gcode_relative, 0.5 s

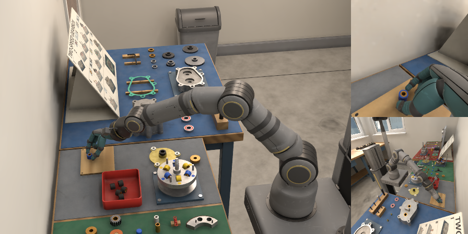R 645 -236 20, 52 24 -82, 42 -91 0, 14, tips 13 21 104, 13 58 105, 5 36 62. Base. Camera 547 993 979, -12 -82 -56, -99 15 -1

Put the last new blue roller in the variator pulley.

G91 G1 X0.0 Y0.0 Z0.0 A0.0 B0.0 C0.0 S8.2
M100 (thumb) 0.0 4.3 -0.1
M100 (index) 0.2 -3.8 0.0
